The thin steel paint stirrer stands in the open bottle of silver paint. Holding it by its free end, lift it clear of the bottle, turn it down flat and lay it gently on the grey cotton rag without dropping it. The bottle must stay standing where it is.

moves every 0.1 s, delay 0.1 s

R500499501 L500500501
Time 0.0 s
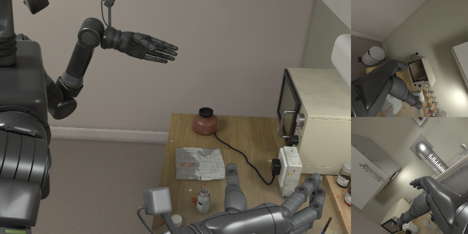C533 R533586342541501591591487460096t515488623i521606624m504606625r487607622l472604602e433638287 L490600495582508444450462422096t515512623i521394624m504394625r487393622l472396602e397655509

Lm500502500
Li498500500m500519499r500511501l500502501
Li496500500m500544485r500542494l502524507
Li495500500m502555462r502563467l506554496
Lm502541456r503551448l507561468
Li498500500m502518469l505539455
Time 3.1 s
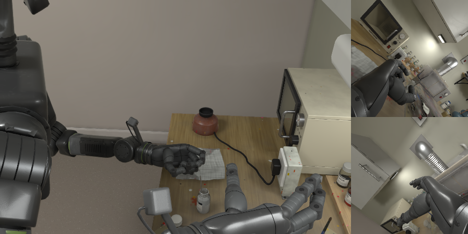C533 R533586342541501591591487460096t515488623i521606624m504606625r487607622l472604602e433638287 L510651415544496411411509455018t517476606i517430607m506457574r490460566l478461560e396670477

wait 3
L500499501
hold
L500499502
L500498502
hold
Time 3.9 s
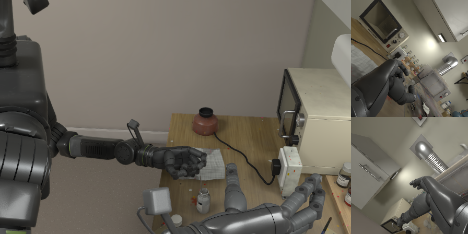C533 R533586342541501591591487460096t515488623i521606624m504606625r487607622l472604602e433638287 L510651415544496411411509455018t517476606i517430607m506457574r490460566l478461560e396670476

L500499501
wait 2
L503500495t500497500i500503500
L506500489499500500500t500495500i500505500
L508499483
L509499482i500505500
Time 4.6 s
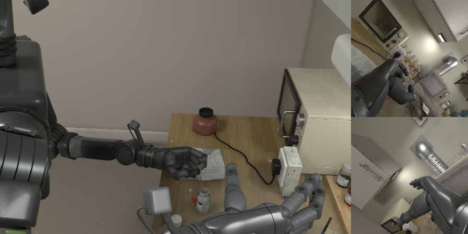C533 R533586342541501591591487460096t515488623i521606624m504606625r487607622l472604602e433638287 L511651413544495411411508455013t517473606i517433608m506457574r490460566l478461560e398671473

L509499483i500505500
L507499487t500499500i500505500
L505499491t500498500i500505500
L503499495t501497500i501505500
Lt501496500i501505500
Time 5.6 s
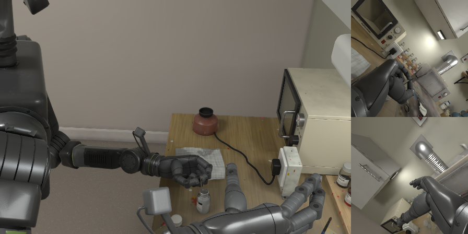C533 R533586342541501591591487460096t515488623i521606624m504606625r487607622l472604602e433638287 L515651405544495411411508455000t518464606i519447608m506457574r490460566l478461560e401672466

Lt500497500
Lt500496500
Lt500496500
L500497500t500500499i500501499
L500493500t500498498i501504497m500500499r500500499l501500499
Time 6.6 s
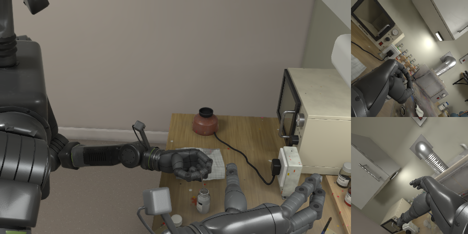C533 R533586342541501591591487460096t515488623i521606624m504606625r487607622l472604602e433638287 L515644405544495411411508455000t517462607i519449608m506457571r490460563l479461557e401672461

L500471501t501495498m500500497r500500497l500500498
L501477501499500500500
L501482501m500500497r500499498l500499499e507499495
L500489501e505500500
hold
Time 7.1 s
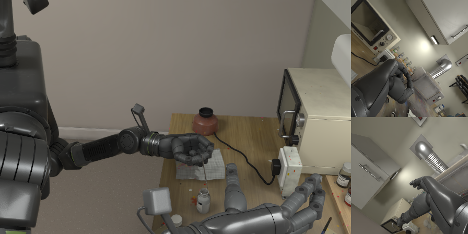C533 R533586342541501591591487460096t515488623i521606624m504606625r487607622l472604602e433638287 L515631405545494411411508455000t517462607i519449608m506457566r491460559l479460553e405672456

Lm500499499r499499499l500499499
hold
hold
L500500506504501500500
L500499511507502500500
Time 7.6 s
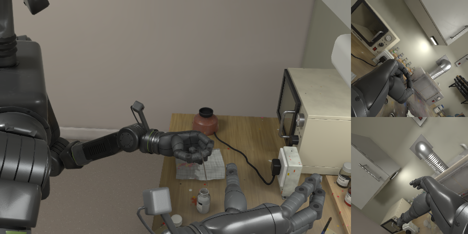C533 R533586342541501591591487460096t515488623i521606624m504606625r487607622l472604602e433638287 L515630405544494411411508455000t517462607i519449608m506456565r490459558l478459552e405672457

L499499519512504500500
L499500522515505500500
L499502525518506499500
L499505526520507499500
L498506527521507499500
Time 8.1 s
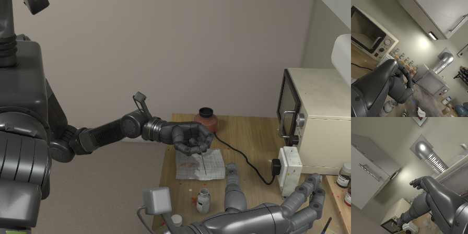C533 R533586342541501591591487460096t515488623i521606624m504606625r487607622l472604602e433638287 L514632414538515409408518465000t517462607i519449608m506456565r490459558l478459552e411668479

L498508526521507500500
L498509525520507500500
L499511524521507500500
L499513523521506499500
L499514521521507499500
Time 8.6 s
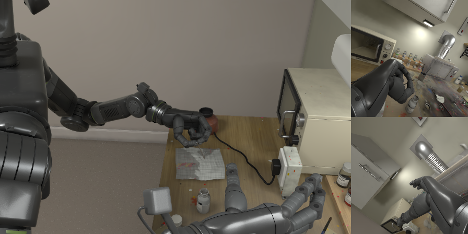C533 R533586342541501591591487460096t515488623i521606624m504606625r487607622l472604602e433638287 L513638425528545415405528483000t518462607i519449608m506456565r490459558l478459552e417656502

L498515520520507500500
L498516519520507500500
L498517518520506500500
L499518516521506499500
L499520515521507499500
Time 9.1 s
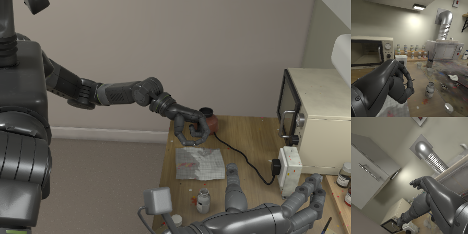C533 R533586342541501591591487460096t515488623i521606624m504606625r487607622l472604602e433638287 L513647435521571432405531503000t518462607i519449608m506456565r490459558l478459552e420646513

L498521513521507499500
L498522512520507500500
L499522509520507500500
L499524508521507500500
L499524506521506499500
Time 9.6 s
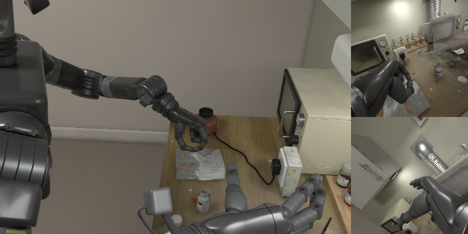C533 R533586342541501591591487460096t515488623i521606624m504606625r487607622l472604602e433638287 L512658441515589458407527524000t518462607i519449608m506456565r490459558l478459552e424641517

L499525504521506499500
L499525502519506500500
L499522502514505500500
L499519501508503500500
L499516501
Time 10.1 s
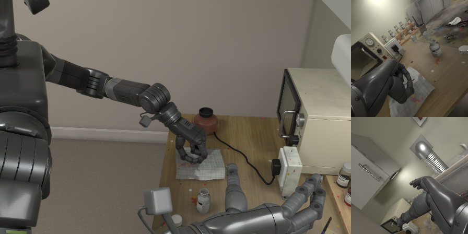C533 R533586342541501591591487460096t515488623i521606624m504606625r487607622l472604602e433638287 L512670444513598484410519539000t518462607i519449608m506456565r490459558l478459552e427641515

L499514500
L499510501
L500507500
L500504501
hold
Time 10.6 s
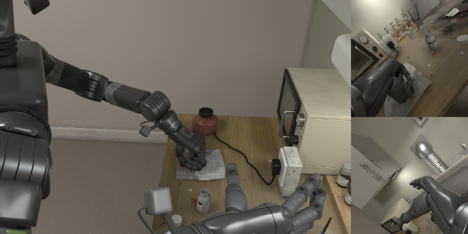C533 R533586342541501591591487460096t515488623i521606624m504606625r487607622l472604602e433638287 L512676444513598485410518540000t518462607i519449609m506456565r490459558l478459552e426642514

hold
hold
Lt501496498i500502498r500499499
Lt500499499i500501499r500499500
Lt500501500i500499500r500501500
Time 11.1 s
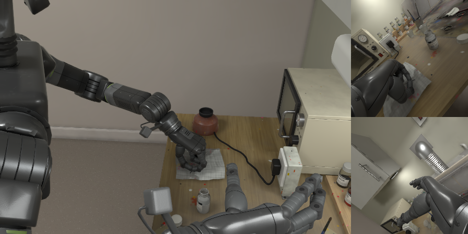C533 R533586342541501591591487460096t515488623i521606624m504606625r487607622l472604602e433638287 L512676444513598485410518540000t518462607i519449608m506456565r490458558l478459552e426642514

Lt500502500r500501500
Lt500503500i500496500m500500501r500501501l500500501
Lt500508500i499490500m500502503r500500503l501502502
Lt500506500m500501506r500500504l501503503
Lt500503500m500500506l501502503
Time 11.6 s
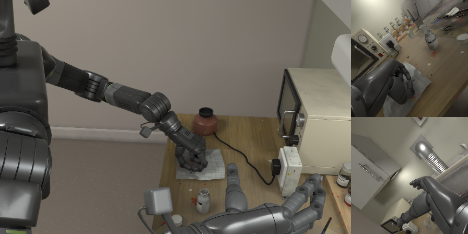C533 R533586342541501591591487460096t515488623i521606624m504606625r487607622l472604602e433638287 L512676444513598485410518540003t517467607i519442608m506457567r490459560l479460554e426642514

Lm500499506r500500502l500499504
L499494501t500499500r500500502l500499504
L499487501500500499500r500500502
L497478502499500498500r500500502e501491507
L495473502498500495500i500500499r500500502
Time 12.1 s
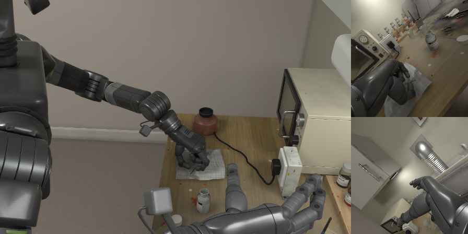C533 R533586342541501591591487460096t515488623i521606624m504606625r487607622l472604602e433638287 L512674444514598485410519540006t517468607i518438609m506456574r490459564l479461559e426642514

L491468504496499491500
L488466505494499487500
L484465507493499485500r500501501
L482467508493499484500
L481471508493499486500
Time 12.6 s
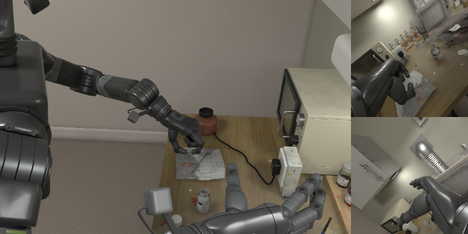C533 R533586342541501591591487460096t515488623i521606624m504606625r487607622l472604602e433638287 L507658446531592478415537537006t517468607i518438608m506456574r490460566l479461559e416639521

L483476508494499488500
L487483506496499491500
L490489505497499494500
L495494503498500497500
hold
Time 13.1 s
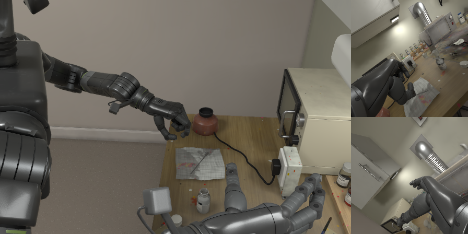C533 R533586342541501591591487460096t515488623i521606624m504606625r487607622l472604602e433638287 L501649448546584472422553532006t517468607i518438608m506456574r490460566l479461559e405639524

hold
L500500500
hold
hold
hold
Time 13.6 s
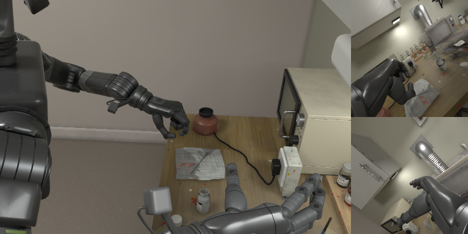C533 R533586342541501591591487460096t515488623i521606624m504606625r487607622l472604602e433638287 L501648448546584471422554532006t517468607i518438608m506456574r490460566l479461559e405639524

hold
hold
hold
hold
hold
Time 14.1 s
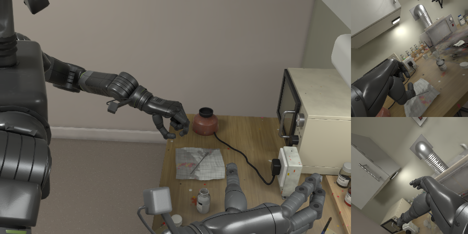C533 R533586342541501591591487460096t515488623i521606624m504606625r487607622l472604602e433638287 L501649448546584471422554532006t517468607i518438608m506456574r490460566l479461559e405639524

hold
hold
hold
hold
hold
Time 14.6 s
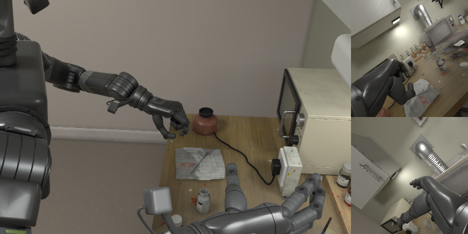C533 R533586342541501591591487460096t515488623i521606624m504606625r487607622l472604602e433638287 L501649448546584471422554532006t517468607i518438608m506456574r490460566l479461559e405639524

done
